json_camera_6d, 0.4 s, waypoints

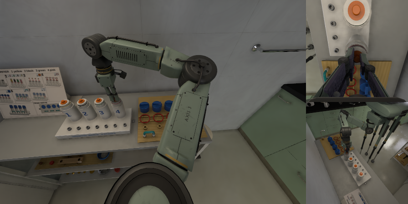R -204 -29 543, 0 71 71, -9 -70 71, 12. Base. Head -5 45. Camera 548, 0 -71 -71
{"arm": {"position": [-0.204, -0.029, 0.543], "rotation": [-0.996, 0.060, -0.061, -0.085, -0.703, 0.706], "gripper": 0.012}, "base": [0.000, 0.000, 0.000], "head": [-0.087, 0.784]}

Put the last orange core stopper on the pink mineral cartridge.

{"arm": {"position": [-0.204, -0.028, 0.543], "rotation": [-0.996, 0.060, -0.061, -0.085, -0.704, 0.705], "gripper": 0.026}, "base": [0.000, 0.000, 0.000], "head": [-0.086, 0.784]}
